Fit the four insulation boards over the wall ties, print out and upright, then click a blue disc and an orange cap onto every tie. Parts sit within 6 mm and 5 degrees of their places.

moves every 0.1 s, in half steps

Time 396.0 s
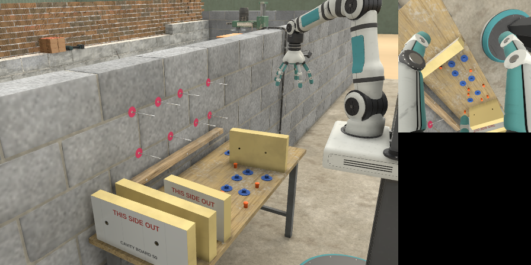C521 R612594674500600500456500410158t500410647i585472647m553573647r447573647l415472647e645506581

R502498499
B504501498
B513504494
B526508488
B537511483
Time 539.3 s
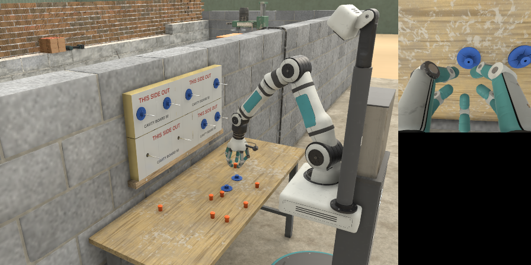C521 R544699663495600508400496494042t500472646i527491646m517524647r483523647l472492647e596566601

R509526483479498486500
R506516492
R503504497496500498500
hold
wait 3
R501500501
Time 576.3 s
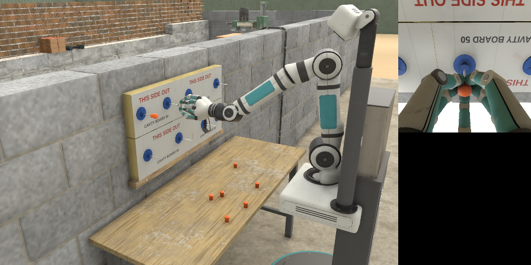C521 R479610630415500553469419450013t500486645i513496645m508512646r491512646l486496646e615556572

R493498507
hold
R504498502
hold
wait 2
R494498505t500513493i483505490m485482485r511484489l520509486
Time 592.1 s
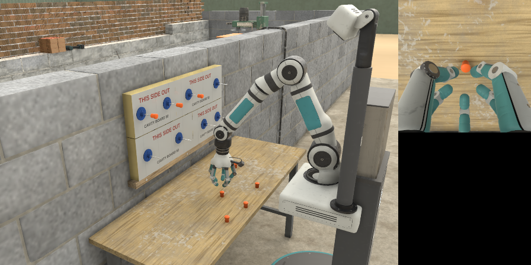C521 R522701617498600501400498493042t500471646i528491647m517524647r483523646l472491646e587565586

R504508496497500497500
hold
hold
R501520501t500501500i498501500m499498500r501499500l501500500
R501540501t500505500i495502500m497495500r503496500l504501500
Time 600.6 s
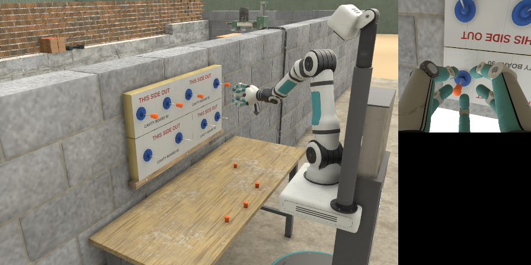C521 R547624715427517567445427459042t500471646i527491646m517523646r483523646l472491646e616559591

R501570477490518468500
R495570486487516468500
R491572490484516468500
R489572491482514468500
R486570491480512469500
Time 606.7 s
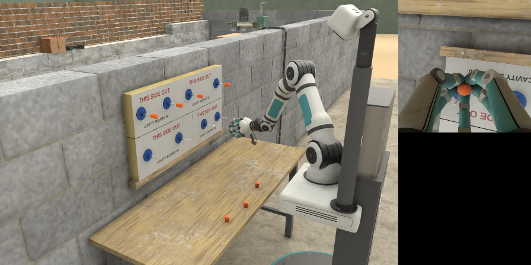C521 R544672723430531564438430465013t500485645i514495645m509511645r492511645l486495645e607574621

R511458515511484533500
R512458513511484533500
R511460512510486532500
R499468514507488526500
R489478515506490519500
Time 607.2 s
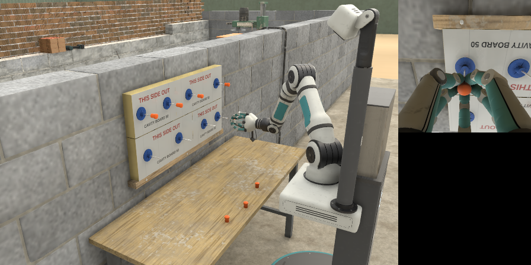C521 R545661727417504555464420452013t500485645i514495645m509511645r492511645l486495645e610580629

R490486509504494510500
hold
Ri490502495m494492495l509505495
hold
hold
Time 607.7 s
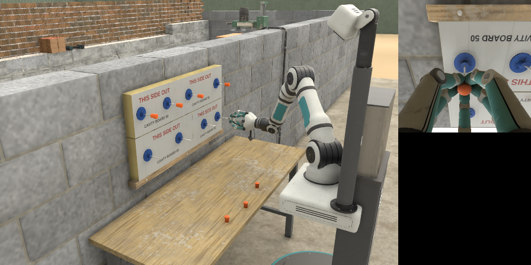C521 R544660728415500553469419450013t500485645i514495645m509511645r492511645l486495645e610581631

R494500503
R487500507
R483498508
R485498508
R491498505
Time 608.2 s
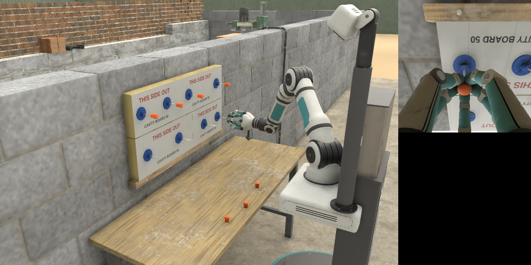C521 R540660730415500553469419450013t500485645i514495645m509511645r492511645l486495645e608583632

hold
Rr506490494l509503494
hold
Rt501510494i487504492m492489492r508488492l512504493
R493498504t501517489i478507485m486481485r513480484l521507486
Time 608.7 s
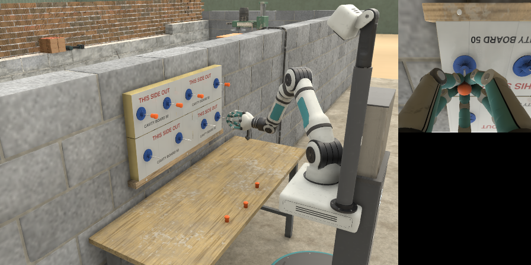C521 R540660731415500553469419450012t500485645i514495645m509511645r492511645l487495645e608583632

R481498509t501520486i474509480m484478480r516477479l525509481
R477498513t501520487i474508480
R475498514t501519488
R475498515t500518488i474508481m483477480r516478480l525510481
hold
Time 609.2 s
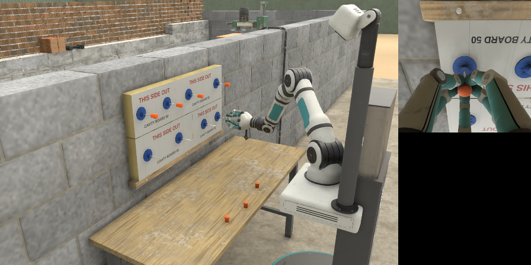C521 R538660732415500553469419450011t500486644i513496644m508511644r493510644l488495644e607584633

R480498513500500500500
hold
Rt500514492i480506487m487482486r512482486l519507487
R484498509t500505497i493502496m495493496r505494496l507503496
R491498505t500499500i500500501m500499500r500500501l500500501
R497498500i501500500m501500500r500501500l499500500
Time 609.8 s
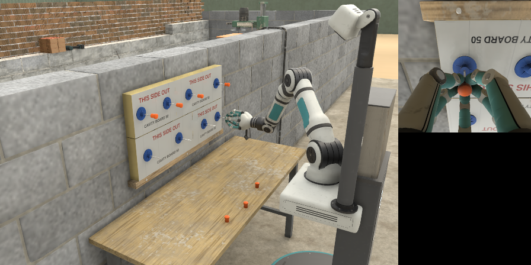C521 R538660732415500553469419450013t500485644i514496645m509512645r492511645l487494645e607584633

R504498496t500499500
R513498491i500500499m500501499r500500499l500500499
R524498481t500498499i502499499m501502499r499501499l498499499
R534502469499502496500t500492500i507497500m505507500r495507500l493498500
R540506458498504491500t500488501i512496501m508510501r493510500l489497500
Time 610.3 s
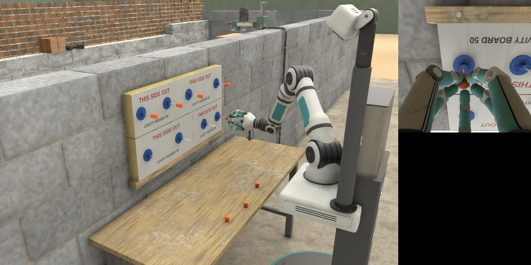C521 R544661727416502554467419451025t500479644i519494644m512516645r489516645l481493644e609581631

R531516448494508481500t500490502i510496502m507509502r492510501l489498502
R520526439490512474500m504505501r495506501l493499501
R511530433489512470500i502499501r498502501l497500501
R511534433487512465500
R511536433487512465500
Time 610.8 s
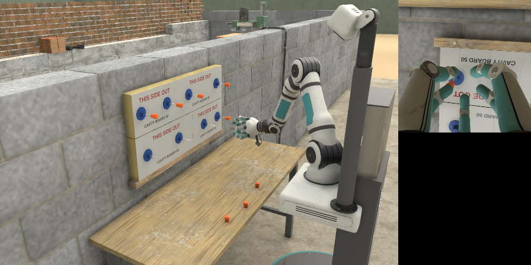C521 R549669711426528561442427463042t500471646i527491646m517523646r483524646l472491646e610570617

R513536431486512467500
R511536433486512467500
R513534434485510465500
R511534433483510467500
R513534431482510468500
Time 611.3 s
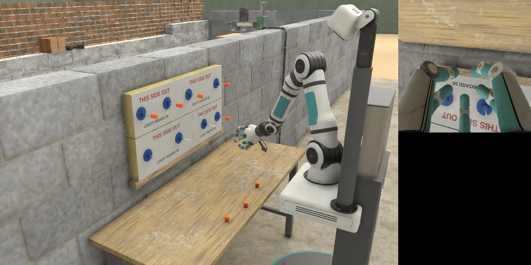C521 R552680693445557562419444479042t500471646i527491647m517523646r483524646l472491646e610562601

R513532428479508468500
R515530427479506468500
R518530424477504469500
R520532422476502471500
R522532423476500471500
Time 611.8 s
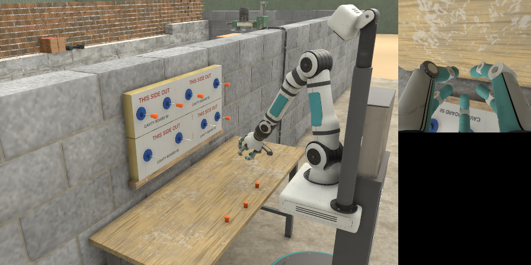C521 R558689672467581549406467492042t500471646i527491647m517523646r483524646l472491646e611559589

R522530423474498472500
R522528426473498473500
R522528426470498476500
R522524429468496477500
R520520430467496479500
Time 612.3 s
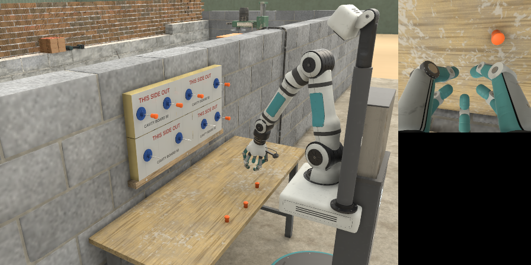C521 R564697652487596525401488495042t500471646i527491647m517523646r483524646l472491646e611558585

R516516431465496480500
R514516433467494482500
R512518445471496486500
R509518459478496491500
R505512479487498495500
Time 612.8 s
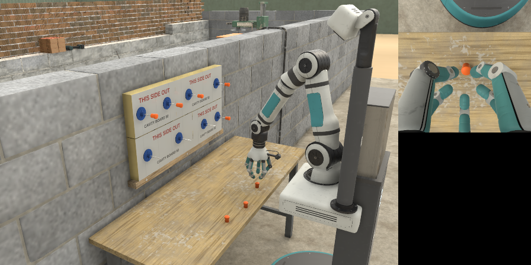C521 R568702637500600501400500493042t500471646i527491647m517523646r483524646l472491646e608559587

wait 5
R501500501
hold
hold
hold
R500520500t500503500i497501500m499498500r502498500l503501500
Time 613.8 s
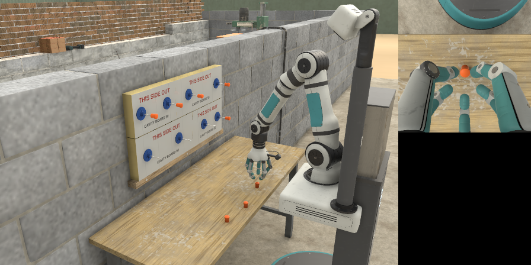C521 R568702637500600500400500493042t500471646i527491647m517523646r483524646l472491646e607559588

R500542500t500506500i494502500m497495500r504495500l506502500
R500546500t500509500i491503500m495493500r506492500l509503500
R500540500t500511500i489504500m493491500r507491500l510503500
R500536500t500511500i489504500m493491500r507490500l511504500
R503532500t500501500i497501499m499498499r502498499l503501499
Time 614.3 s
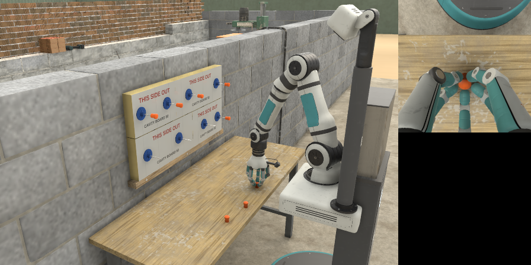C521 R567713637500600500400500493020t500483647i517495647m511515647r490515647l483494647e600563597

R503518500t500504498i493502496m496495497r504494496l507502497
Rt500507495i489504492m494491493r507490492l511503493
Rt500509495i488504493m493490494r507489493l512504493
R500498500r507491494
Rt500506497m494493495l510503494
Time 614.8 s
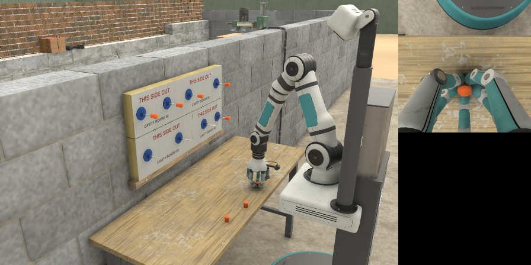C521 R568716637500600500400500493013t500486645i514495645m509511645r491511645l486496645e599564598

R500496500
R500480503503500500500
R497464508506502503500
R489462521514502509500
R480468535522502515500
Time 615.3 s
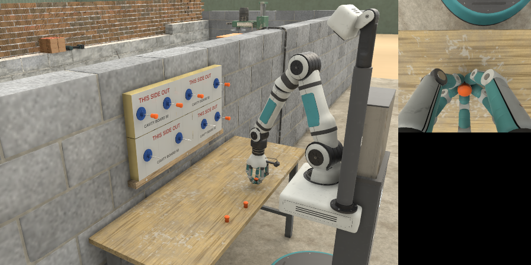C521 R566710639497600505400497494013t500486645i514495645m509511645r491511645l486496645e603561594

R473472544529502520500
R470472547530502524500
R467472547529502525500
R465470545529502525500
R464466547527502527500
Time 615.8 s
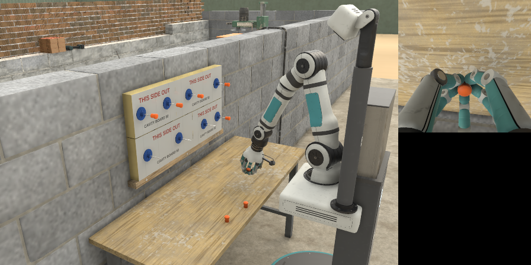C521 R557702652477592531403478492013t500486645i514495645m509511645r491511645l486496645e607559589

R465464548526500528500
R467462549526500528500
R467460549526498531500
R465458551524498532500
R465458551521498532500
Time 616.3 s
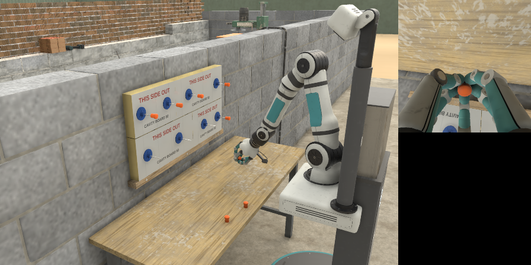C521 R546692666454574550412456484013t500486645i514495645m509511645r491511645l486496645e607560590

R467456549521496532500
R469454550520496533500r508492494
R469454550517494533500
R470452547517494533500
R473454544517494533500
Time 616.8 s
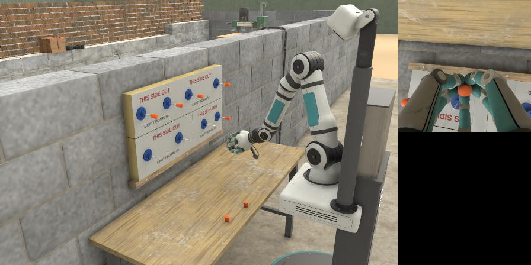C521 R537679679433548557429435472013t500486645i514495645m509511645r491512645l486496645e606562598

R474452543518492535500
R476452541515492535500
R478452539515492535500
R480454537515490535500
R480458537514490533500
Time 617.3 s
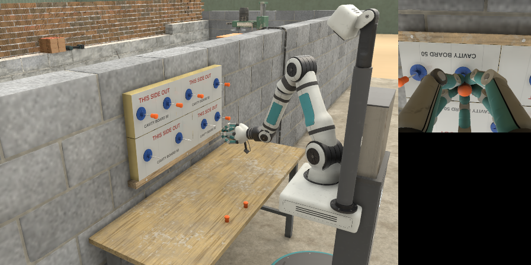C521 R529666690419516556455422457013t500486645i514495645m509511645r491512645l486496645e603568609

R476466536512492527500
R473474530508494520500
R481486518504496510500
hold
hold
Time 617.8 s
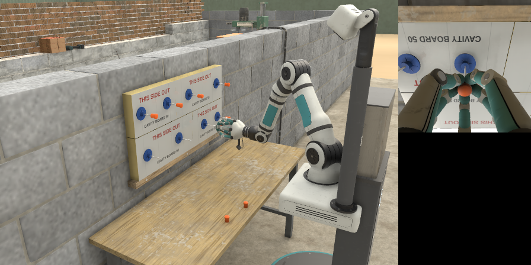C521 R524660697415500553469419450013t500486645i514495645m509511645r491512645l486496645e600572616

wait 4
R501496499t500505497i489505493r508492494l510502494
hold
hold
hold
R491500502
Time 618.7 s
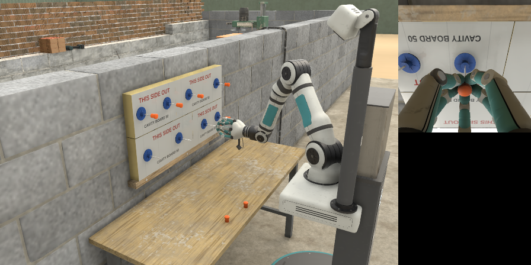C521 R524660697415500553469419450013t500486645i514495645m509512645r491512645l486495645e600572616

R484500506501500501500
R481500509
R485498511
R493498507
hold
